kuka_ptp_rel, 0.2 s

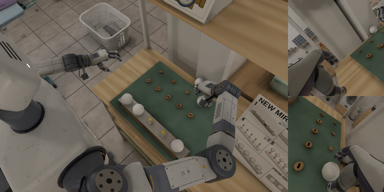R joints 56 22 -68 55 91 -55 -58, 633 -88 66, 0 0 -100, 26 97 0, 70, tips 15 4 125, 24 89 125, 7 89 126, -10 40 66, -22 39 59. L joints -37 54 7 120 20 -14 29, 438 353 136, 45 -10 -88, -86 20 -47, 71, tips 15 -4 124, 23 -90 125, 6 -90 125, -10 -40 66, -21 -39 60. Torso joints 871. Base. Camera 135 -373 1022, 27 45 -85, 74 -67 -12

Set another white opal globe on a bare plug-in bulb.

R: PTP_REL {A1 -0.66, A2 -1.37, A3 0.46, A4 -2.95, A5 0.43, A6 0.15, A7 -2.22}
R: GRIP(70.1)
L: PTP_REL {A1 0.03, A2 0.02, A3 -0.03, A4 -0.06, A5 0.02, A6 0.04, A7 0.01}
L: GRIP(71.5)
